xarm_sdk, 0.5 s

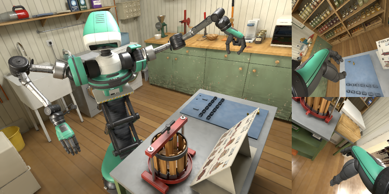R 367 -346 136, 0 0 -100, 96 26 0, 96, tips 15 -12 123, 21 105 125, 4 106 125, -12 107 122, -28 104 102. L 510 614 477, 0 0 -100, -69 -72 0, 34, tips 15 -22 124, 24 -71 125, 6 -71 125, -10 -40 66, -21 -39 60. Base. Camera 1198 -228 808, -80 32 -50, 43 90 -10
right.set_servo_cartesian([366.6, -346.3, 136.2, 179.9, 0.3, 105.2])
right.set_gripper_position(850)
right.move_thumb(15.1, -12.3, 123.0)
right.move_index(21.3, 104.5, 124.6)
right.move_middle(4.1, 106.0, 125.3)
right.move_ring(-12.5, 107.1, 121.5)
right.move_little(-28.1, 104.4, 102.2)
left.set_servo_cartesian([510.0, 614.5, 477.5, 179.8, -0.1, -43.6])
left.set_gripper_position(301)
left.move_thumb(15.0, -22.2, 124.2)
left.move_index(23.6, -71.3, 125.5)
left.move_middle(6.2, -71.0, 125.2)
left.move_ring(-10.0, -40.4, 66.1)
left.move_little(-21.1, -39.3, 59.5)
base.move(0.0, 0.0, 0.0)

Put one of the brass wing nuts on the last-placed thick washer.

right.set_servo_cartesian([366.9, -345.7, 136.3, 179.9, 0.4, 105.2])
right.move_thumb(14.9, -12.0, 123.1)
right.move_index(21.4, 105.3, 124.6)
right.move_middle(3.7, 105.6, 125.5)
right.move_ring(-12.6, 106.7, 121.6)
right.move_little(-28.2, 104.3, 102.2)
left.set_servo_cartesian([510.7, 615.2, 476.8, 179.7, -0.1, -43.6])
left.set_gripper_position(302)
left.move_thumb(15.4, -22.3, 124.8)
left.move_index(23.6, -71.4, 125.5)
left.move_middle(6.1, -71.6, 125.9)
left.move_ring(-10.0, -41.2, 65.3)
left.move_little(-20.8, -39.3, 59.7)
base.move(-1.6, 114.1, -1.3)
